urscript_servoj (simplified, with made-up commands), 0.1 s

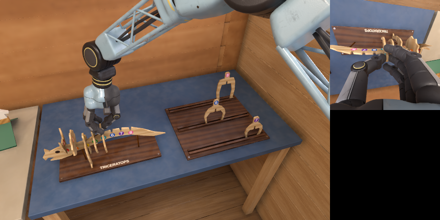R joints -19 55 24 77 -14 46 -55, 727 497 182, -2 19 -98, -12 97 19, 1, tips 0 -8 175, 30 5 176, 0 16 179, -30 5 176. Torso joints 595. Camera 125 372 778, 72 -13 -68, -18 -98 -1
servoj([-0.3340, 0.9660, 0.4253, 1.3388, -0.2396, 0.8101, -0.9608])
rq_move(254)
set_thumb([0.000, -0.008, 0.175])
set_index([0.030, 0.005, 0.176])
set_middle([0.000, 0.016, 0.179])
set_ring([-0.030, 0.005, 0.176])
set_torso([0.595])

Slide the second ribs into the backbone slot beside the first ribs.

servoj([-0.3355, 0.9729, 0.4236, 1.3384, -0.2413, 0.8032, -0.9604])
rq_move(255)
set_thumb([0.000, 0.000, 0.171])
set_middle([0.000, 0.005, 0.175])
